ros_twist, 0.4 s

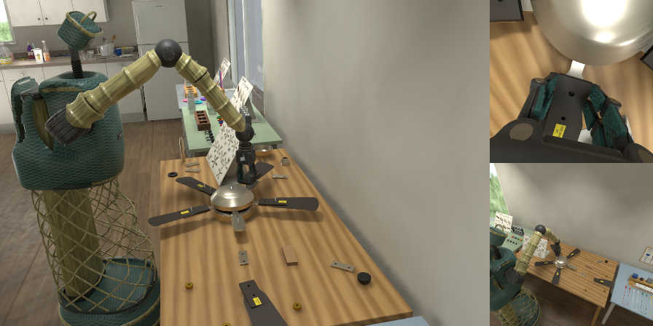R 790 -4 872, 0 0 -100, -93 37 0, 53. Base. Camera 984 -1802 1708, -10 92 -39, 99 9 -4

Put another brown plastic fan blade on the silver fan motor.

twist: {linear: {x: -0.001, y: 0.000, z: -0.006}, angular: {x: 0.00, y: 0.00, z: 0.00}}
gripper: {position: 0.043}
cmd_vel: {linear: {x: 0.000, y: 0.000}, angular: {z: 0.000}}
